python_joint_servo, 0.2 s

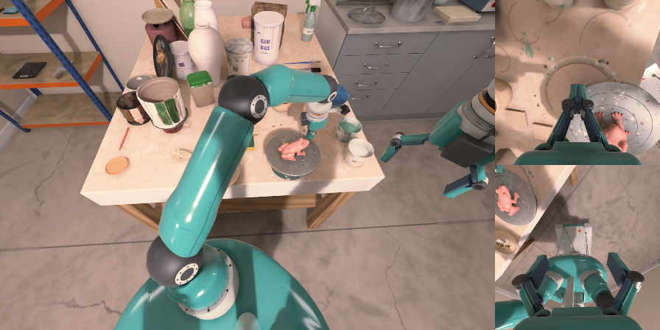R joints -33 25 70 -17 96 33, 448 -62 356, 0 0 -100, 0 -100 0, 96. L joints -3 47 71 -26 53 -28, 646 200 95, 21 0 -98, -68 -72 -15, 0. Torso joints 505. Camera 113 46 668, 40 36 -84, 66 -75 0
right.servo_j([-0.578, 0.443, 1.221, -0.292, 1.670, 0.576])
right.gripper.move(0.096)
left.servo_j([-0.059, 0.828, 1.245, -0.456, 0.917, -0.493])
left.gripper.move(0.000)
torso.move(0.505)

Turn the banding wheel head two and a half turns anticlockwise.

right.servo_j([-0.578, 0.444, 1.219, -0.292, 1.672, 0.576])
left.servo_j([0.024, 0.773, 1.302, -0.445, 0.886, -0.575])
